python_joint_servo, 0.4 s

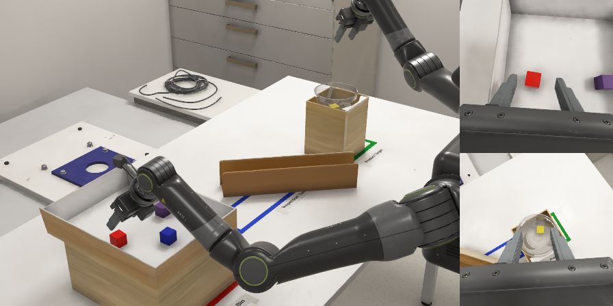R joints 78 47 48 20 -100 8, 711 -541 423, 49 -24 -84, -44 -90 0, 43. L joints 54 36 65 34 -83 -3, 758 418 237, 62 -2 -78, -3 -100 0, 59. Torso joints 634. Camera -249 1275 1111, 55 -69 -48, -79 -61 -2
right.servo_j([1.367, 0.817, 0.844, 0.345, -1.754, 0.142])
right.gripper.move(0.043)
left.servo_j([0.944, 0.633, 1.137, 0.585, -1.455, -0.056])
left.gripper.move(0.059)
torso.move(0.634)

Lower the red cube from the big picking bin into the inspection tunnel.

right.servo_j([1.367, 0.818, 0.846, 0.346, -1.755, 0.142])
left.servo_j([1.069, 0.590, 0.799, 0.562, -1.461, -0.257])
